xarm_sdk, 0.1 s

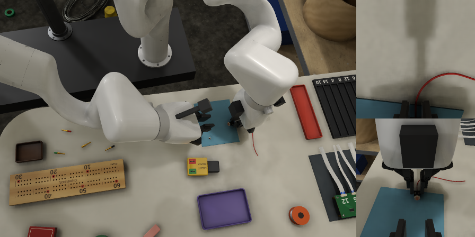R 429 390 94, -6 81 -58, 100 8 0, 20. L 422 509 36, 1 -8 -100, 100 8 0, 12. Camera 658 223 814, -33 13 -93, 23 97 6
right.set_servo_cartesian([428.6, 389.8, 93.8, 179.9, -54.5, 94.4])
right.set_gripper_position(187)
left.set_servo_cartesian([422.4, 509.0, 35.6, 179.8, 4.7, 94.4])
left.set_gripper_position(119)

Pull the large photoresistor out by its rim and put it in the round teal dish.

right.set_servo_cartesian([428.6, 395.2, 88.8, 179.9, -54.5, 94.4])
left.set_servo_cartesian([423.0, 501.9, 39.3, 179.8, 13.7, 94.4])
left.set_gripper_position(0)
